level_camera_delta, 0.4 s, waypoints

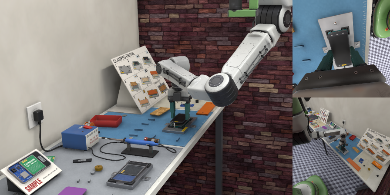R 123 580 1753, 0 100 0, 92 0 -39, 54. Base. Camera 1448, -1 27 96, 100 4 0

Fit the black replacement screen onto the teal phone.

R500514500500500500497 B500500500
